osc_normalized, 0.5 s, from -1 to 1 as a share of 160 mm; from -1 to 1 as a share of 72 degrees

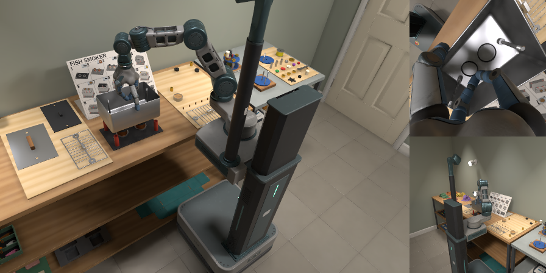R 442 367 214, 0 0 -100, 100 0 0, 156, tips 0 -87 158, 7 0 158, 0 88 158, -6 0 158. Base. Camera -636 827 1063, 55 -48 -68, -59 -80 9

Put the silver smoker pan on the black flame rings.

[0.002, 0.009, -0.050, 0.000, 0.000, 0.000, -0.77, 0.000, 0.000, 0.000, 0.000, 0.000, 0.000, 0.000, 0.000, 0.000, 0.000, 0.000, 0.000, 0.000, 0.000, 0.000]
